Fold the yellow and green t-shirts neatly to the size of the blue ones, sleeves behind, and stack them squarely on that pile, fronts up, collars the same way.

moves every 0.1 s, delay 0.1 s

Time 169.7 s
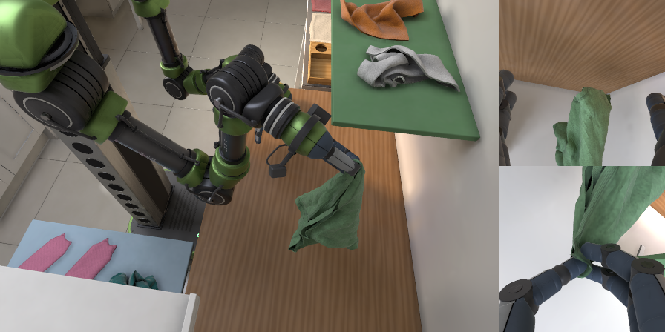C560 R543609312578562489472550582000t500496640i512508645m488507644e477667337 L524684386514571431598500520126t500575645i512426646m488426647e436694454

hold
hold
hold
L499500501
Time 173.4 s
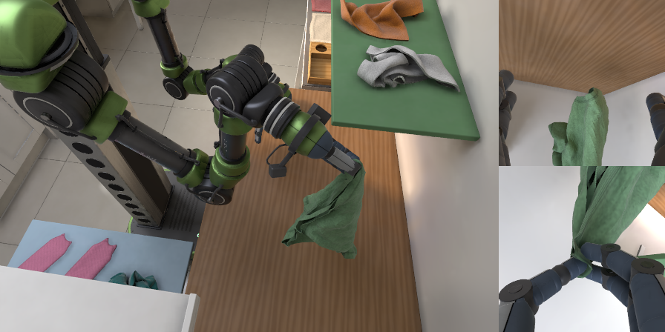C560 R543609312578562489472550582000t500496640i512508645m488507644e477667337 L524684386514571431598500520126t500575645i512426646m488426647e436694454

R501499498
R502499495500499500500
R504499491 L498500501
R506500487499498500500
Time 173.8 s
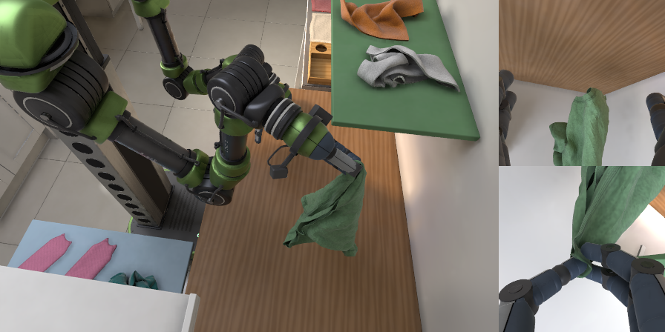C560 R543609312578562489471550582000t500496640i512508645m488507644e477667336 L524684386514571431598500520126t500575645i512426646m488426647e436694454

R508500484 L499500502
R510501481499497500500
R512501478499497500500 L499500502501499500500
R514502475498496500500 L499500502
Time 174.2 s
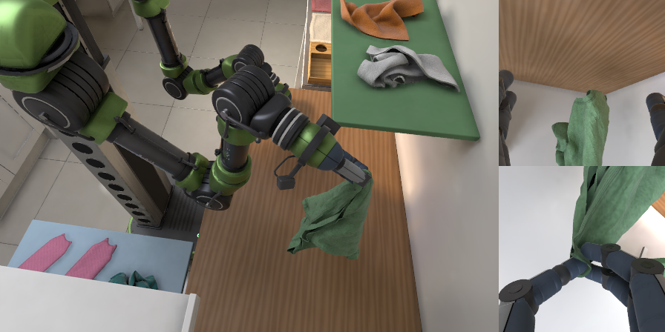C560 R546609307578562490470551580000t500496640i512508645m488507644e477667332 L524684386514571431598500520126t500575645i512426646m488426647e436694454

R516503472498496500500 L499500502501500500500t500499501m500501500
R518504470498496500500 L499500502501500500500
R519505469498496500500 L499500502502500500500t500499500i500501500
R519506470498495500500 L499501503
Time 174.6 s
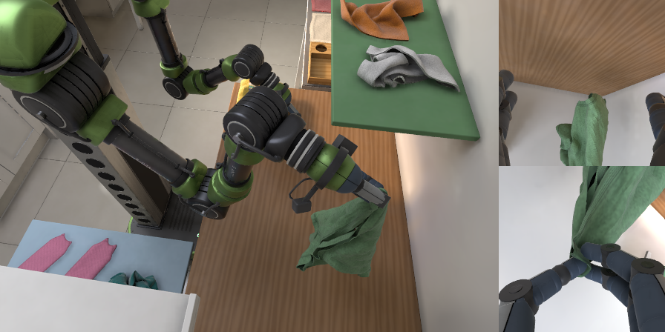C560 R552610298578562492466552578000t500496640i512508645m488507644e476666326 L524684387514572432598500520126t500574646i512426646m488427647e436694454

R519508470498495500500 L499501503502500500500i500502501
R518509471498495500500 L499501504i500501500m500501500
R518511474498495500500 L499500504502500500500t500499500m500500499
R515512478499495500500 L499500504m500501500
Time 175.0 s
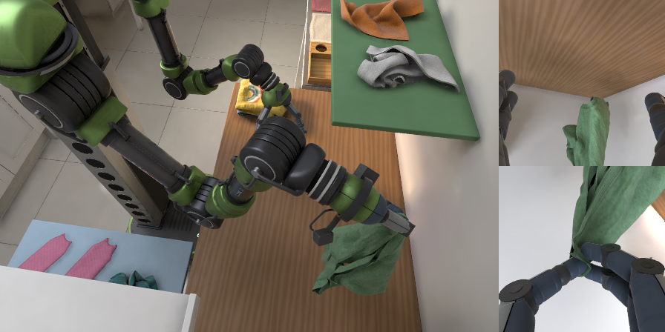C560 R558613288578563495461554575000t500496640i512508645m488507644e474665320 L524685388514573433598500520126t500574645i512428647m488427647e436694454

R512513483499495501500 L499500504502500500500m500499500
R508513489499495501500 L499501504502500501500m500501500
R504515495499496502500 L499501504502500501500t500499500i500501500m500501500
R501517502499497502500 L499501504m500502500
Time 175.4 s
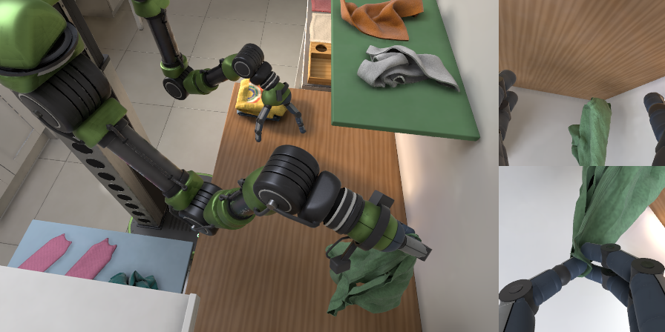C560 R563617282577564499456554572000t500496640i512508645m488507644e473665317 L524685389514575435598500520126t500573645i512429646m488427647e436694454

R498519508499497502500 L499501504502500500500m500499500
R496522515499497503500 L499501504502500500500m500501500
R494525521499497504500 L499501504502500500500t500499500i500501500m500501500
R493527526500498504500 L499501504502500500500
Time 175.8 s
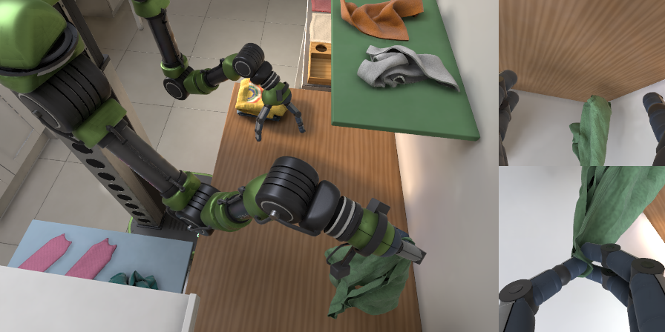C560 R563624283575566501453554570000t500496640i512508645m488507644e470668318 L524686390513576437598500521126t500572645i512430646m488428647e436694454

R492529530500498505500 L499501504502500500500m500499500
R490531533500498505500 L499501504502500501500m500501500
R490532535499498505500 L499501504502500501500i500501500m500500499
R489533536499498506500 Li500501500m500502500
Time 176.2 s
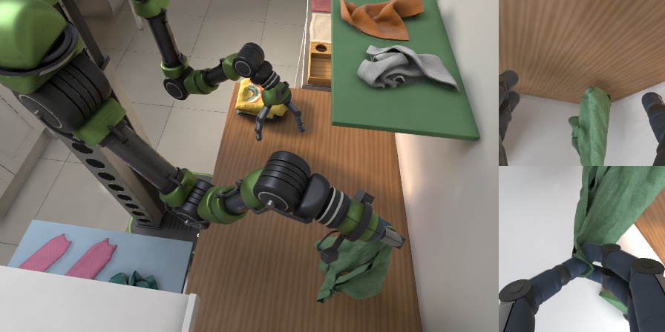C560 R561633292572569502448551569000t500496640i512508645m488507644e466673324 L523686391513578438598500520124t500571646i512431647m488429647e437694454

R489533536499498506500 L499501504502500500500m500499500
R488533535500498506500 L499501504502500500500t500499500m500501500
R488533534500498506500 L499501504502500500500m500501500
R488532532500498506500 L499500504502500500500t500496501i500503501m500504501
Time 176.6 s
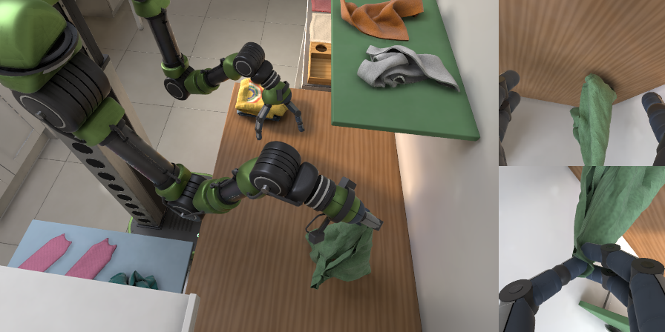C560 R558644303567574503444548567000t500496640i512508645m488507644e460679331 L523687392513579440598500520122t500570646i512432647m488430647e437694454

R489530530499497505500 L499501503502500500500t500499500i500501500m500501500
R489529529499497505500 L499501503502500500500
R490530529499497505500 L498501503502500501500
R490530530499497505500 L498501504502500501500
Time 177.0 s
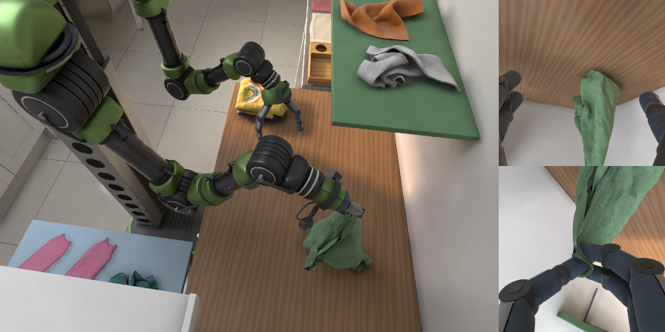C560 R554654313563578504439545565000t500496640i512508645m488507644e454684337 L524687393512580442598500520118t500568646i512433647m488433647e437694454

R490530530499497505500 L499500504502500500500
R489530531499497506500 L499500504502500500500t500496501i500503501m500503501
R489530531499497506500 L499501503502500500500t500501500i500499500m500499500
R488529530498497506500 L499501503502500500500t500497501i500503501m500502501
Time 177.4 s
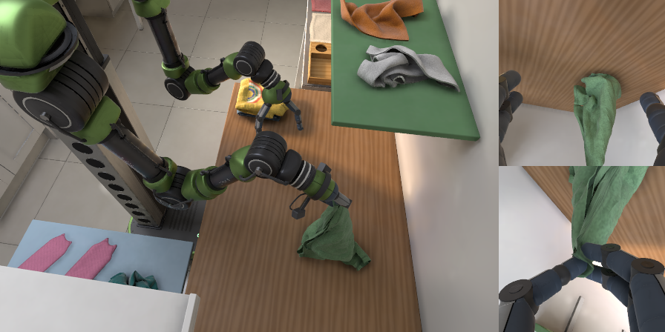C560 R551664322558581505435542563000t500496640i512508645m488507644e447687342 L523688394512582444598500520118t500568646i512433647m488433647e438693453

R488529529498497506500 L499501503502500500500t500500499i500500499m500501499
R486529527498497506500 L499501503502500500500t500497500i500502500m500502500
R485529525499497506500 L499501504502500501500t500500499i500500499
R483528523499497506500 L499501504502500501500
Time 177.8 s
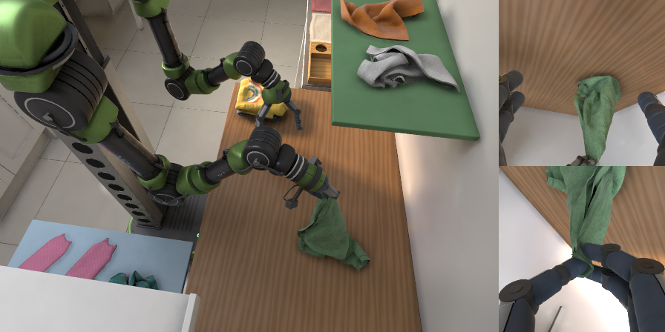C560 R548674332552585505430539560000t500496640i512508645m488507644e441690346 L523688395512583445598499520114t500566646i512435647m488435647e438693453

R481527521498497506500
R479526518498497507500 L499501503502500500500
R477526516498497507500 L499501503502500500500
R474525514498496508500 L499501503502500500500
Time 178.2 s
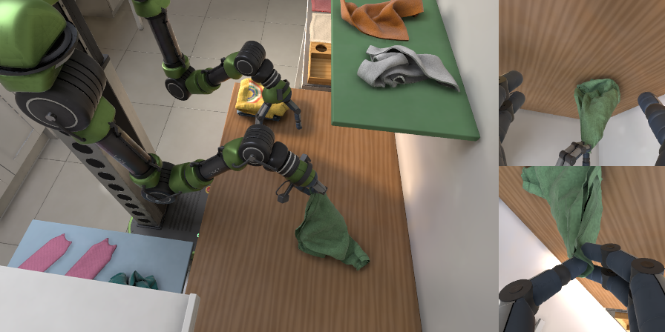C560 R542683338546589505426535557000t500496640i512508645m488507644e434692348 L523689396511584447598500520115t500566645i512435646m488435647e438693453

R472525514497496508500 L499501503502500500500t500499500i500501500m500499499
R469524513497495509500 L499501503502500500500m500501499
R467524513497495509500 L499500503502500500500t500499500
R466523512497495510500 L499500503502500501500
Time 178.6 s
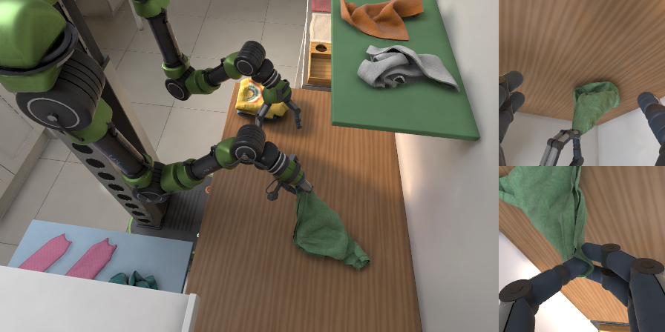C560 R534692343538592505420530553000t500496640i512507645m488507644e426693349 L523689397511585449598500520114t500566645i512436646m488435647e438693453

R465523512497495510500 L499500503502500501500t500499500i500501500m500501500
R465522511497495510500 L499501504502500500500
R465521511497495510500 L499501504502500500500t500499500i500501500m500502500
R465520509497496509500 L499501504502500500500m500501500
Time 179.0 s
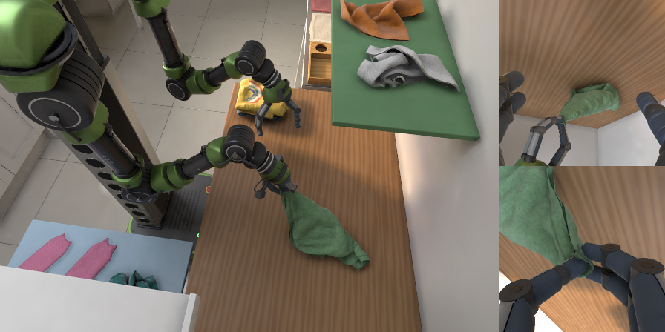C560 R523699347528596503415523547000t500496640i512507645m488507644e418694349 L523690398510586451598500520111t500565645i512436646m488436646e439693453

R466518508497497509500 L499501503502500500500
R467517506498498508500 L499501503502500500500
R468516503498499508500 L499501503502500500500t500499500i500501500m500501500
R467515499499499507500 L499501503502500501500
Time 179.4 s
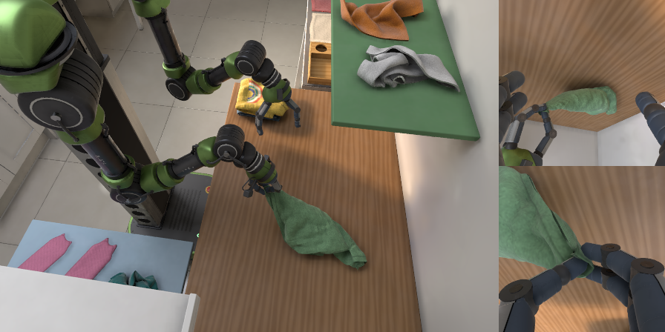C560 R512706349518598501411516543000t500496640i512507645m488507644e410694349 L523690399510588453598499520110t500564645i512437646m488437646e439693453

R467514495499500507500 L499501503502500501500t500499500i500501500m500502500
R466513491499500506500 L499501503502500500500m500501500
R467511489499500506500 L499501503502500500500
R469510487500500505500 L499500503502500500500
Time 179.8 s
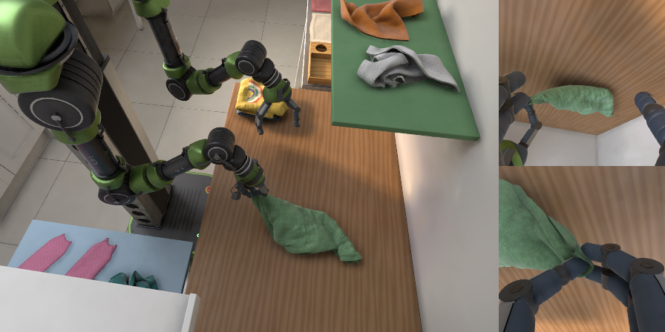C560 R501711348511599500410510543000t500496640i512507645m488507644e402693348 L523691400510589455598500520108t500563645i512438646m488438646e439693453

R471509486500500505500 L499500503i500501500
R473507485500500504500 L499500502502500500500
R475506485500500504500 L499501502
R478505486500500503500
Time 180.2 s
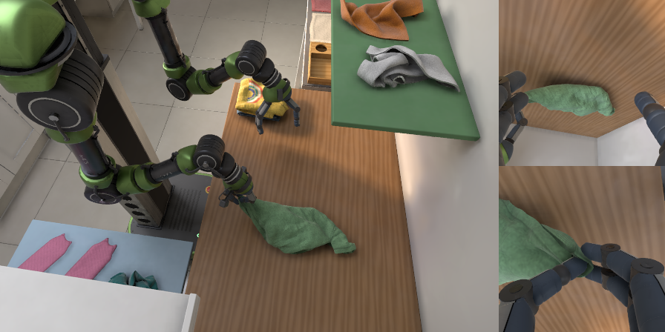C560 R492714344505600500410505543000t500496640i512507645m488507644e393692348 L523691401510589456598499520107t500563645i512438646m488438646e439693453

R480504487500500503500 L499500502501500500500t500499500
R482504488 L499500502
R484503490500500502500 L499500502
R487502492500500502500
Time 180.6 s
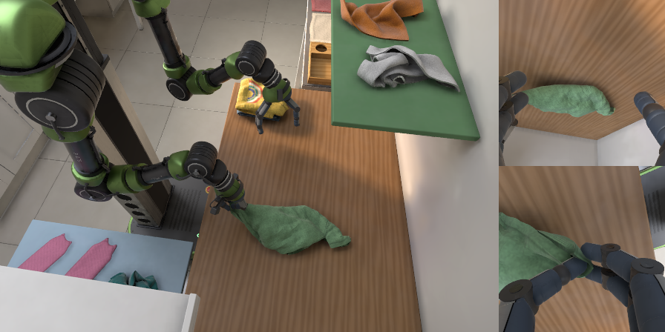C560 R485715339502600500410502543000t500496640i512507645m488507644e387691350 L523691401509590458598499520107t500562645i512439646m488438646e439693453

R490501493 L499500501501500500500
R493501495
R495500496
hold
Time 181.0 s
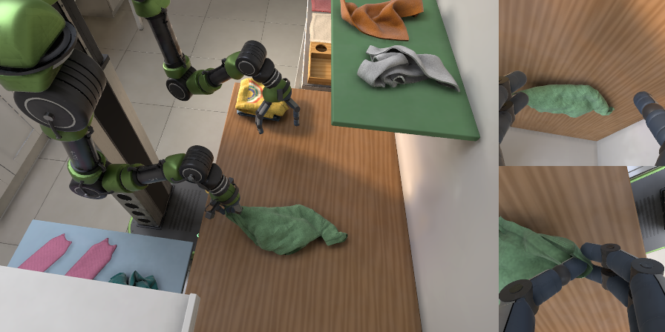C560 R482716337500600500410500543000t500496640i512507645m488507644e385690351 L523691401509590458598499520106t500562645i512439646m488438646e440693452

hold
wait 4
R498500500
hold
hold
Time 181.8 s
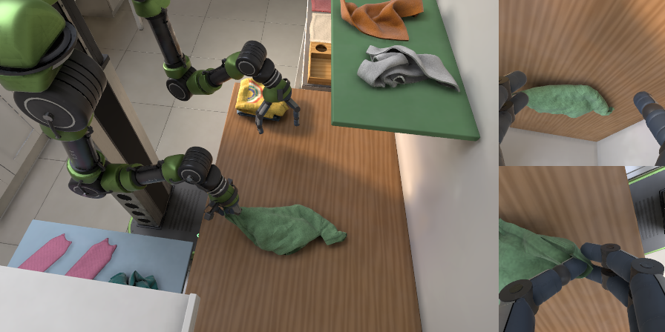C560 R481716336500600500409500543000t500496640i512507645m488507644e384690352 L523692401509590459598499520106t500562645i512439646m488438646e440693452

hold
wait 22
L499499501500499500500
L499499500499498500500i500501500m500501500
R499500500501501500500 L499500500499497500500
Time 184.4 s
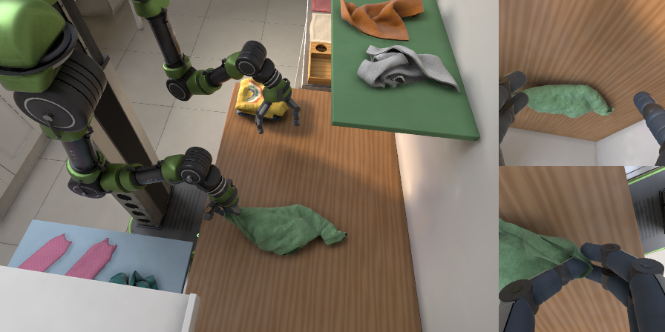C560 R481716336500600500409500543000t500496640i512507645m488507644e384690352 L523691401510590459598499521106t500562645i512439646m488439646e440693452

L499500499499496500500
R499500499502502500500 L500500499498495501500
R499500499502502499500 L500500498497494501500t500499500i500501500m500501500
R499500498502503499500 L500500497497492501500
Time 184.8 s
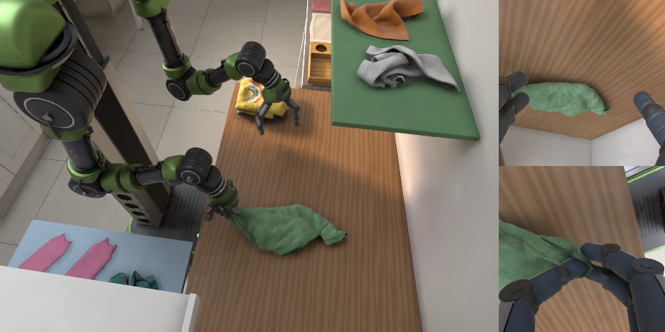C560 R481717336500600501410499544000t500496640i512507645m488507644e384690352 L524692401511590457597500525106t500562645i512439646m488439646e439693452

R499500498502503499500 L500500497496491500500i500501500m500502500
R498500498503504499500 L501500496496489500500t500499500m500501500
R498500497503504499500 L502501496495488501500i500502500m500502500
R498500497504505498500 L502501495494486501500t500499500
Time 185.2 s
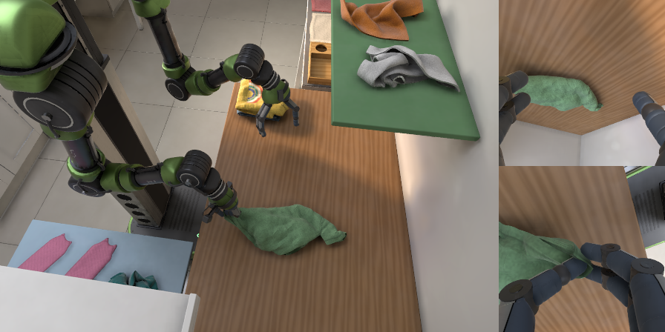C560 R481717335501600504412499547000t500496640i512507645m488507644e384690353 L524692400515588455594502535103t500561645i512440646m488441646e439693453

R499500497504505498500 L502501494494485502500
R499500497505506498500 L502501493493484502500t500499500
R499500496505506498500 L503501493492483502500i500501500m500502500
R498501496505507498500 L503502492492481502500t500496501i500504501m500505501
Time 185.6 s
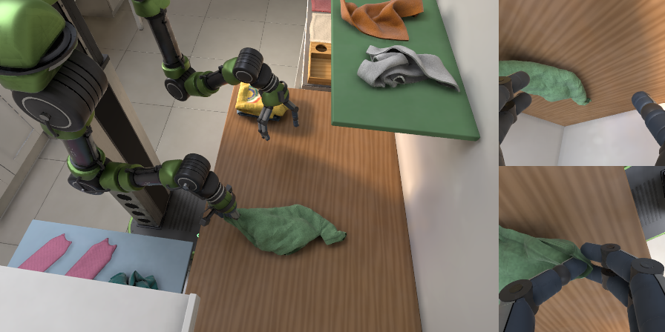C560 R481717334504600509415499552000t500496640i512507645m488507644e384689354 L525692398521585452586507550101t500560645i512442646m488442646e438693452

R498501495505507498500 L503502491491480502500t500497500i500502500m500502500
R498501495506507498500 L504502491491480503500t500496501i500504501m500504501
R498501495506507498500 L504502490490479504500t500499500i500501500m500501500
R498501495506507498500 L504502490490479504500t500498500i500503500m500503500
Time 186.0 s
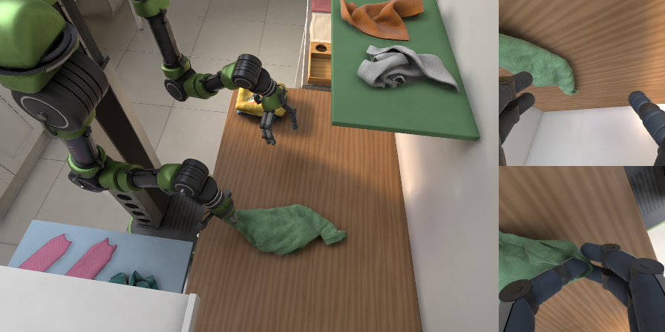C560 R481717333507599515419497558000t500496640i512507645m488507644e384689357 L527693395529581449573515566094t500556646i512445647m488446647e438693452

R498501496506507498500 L504502490490479505500t500499499i500501500m500501500
R498501496506507498500 L504502490491480505500t500497500i500503500m500503500
R498500496506507498500 L504502490491480506500t500499500i500501500m500500501
R499500496505507498500 L504502489490480506500m500499500
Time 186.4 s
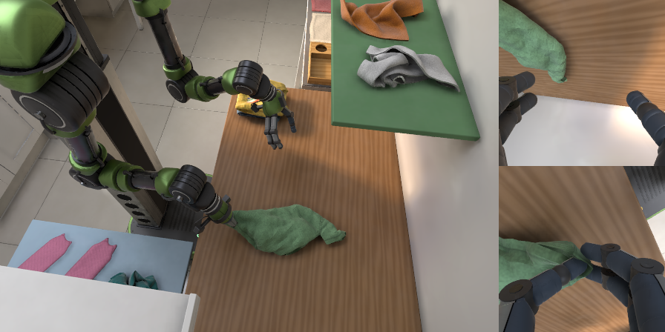C560 R480718331510597521424494564000t500496640i512507645m488507644e384689359 L529694391537577448555526579090t500554646i512447647m488448647e440693450

R499500496505507498500 L505502489489481507500m500501500
R498501497504506498500 L505503489488481507500t500496500i500503500m500504500
R498501497503504499500 L505502489488481507500t500499500i500501500m500501500
R498500498502503499500 L505503489487481508500t500496500i500503500m500502500
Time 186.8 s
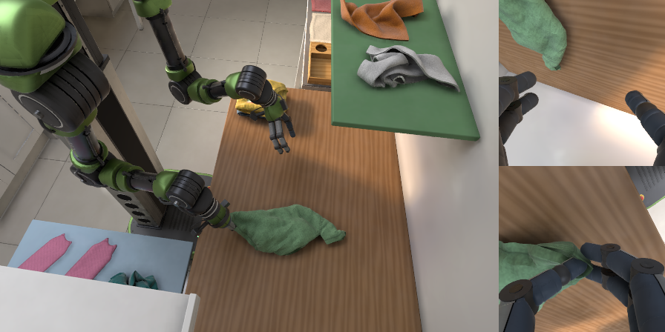C560 R480718330514596525428492569000t500496640i512507645m488507644e384689361 L531695387542574448535540585087t500552646i512448647m488449647e443692447

L505503489486481508500t500500499i500501500m500500499
L505503488485481507500
R499499501500500500500 L505503488485480507500t500499500
L505503488485481507500t500500501i500501500m500501500
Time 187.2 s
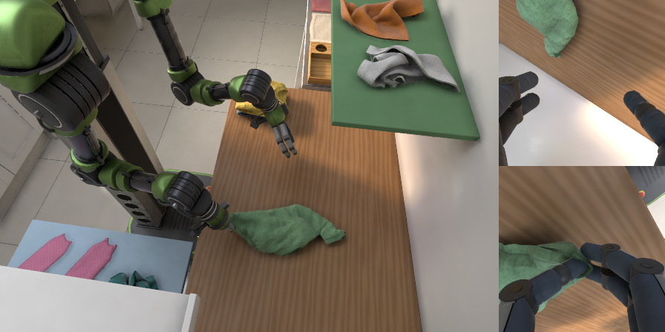C560 R480718330515595526430492570000t500496640i512507645m488507644e384689362 L533696383548569446513555583085t500551645i512449647m488450646e445692445

L505503488484481507500t500498501
L505503488484481507500t500499500
L504503488484481506500t500501500
L504502488485481506500t500497500i500503500m500504501
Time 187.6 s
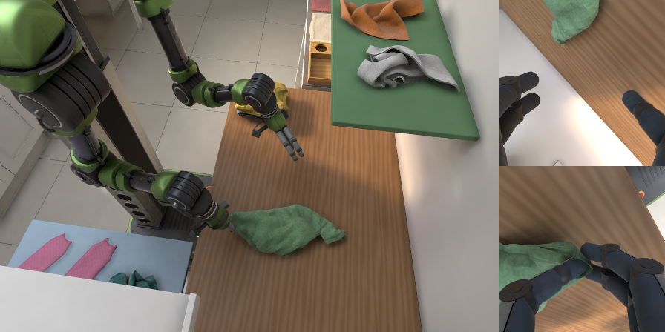C560 R480718330515595526429492570000t500496640i512507645m488507644e384689362 L535697379554564446491569572083t500550646i512450647m488450646e447691444

L503502488486481506500t500498500m500502500
L503502487487482506500t500496500i500503500m500504500
L502502487488482506500t500499500m500501500
L502502487488483507500t500497500i500503500m500503500
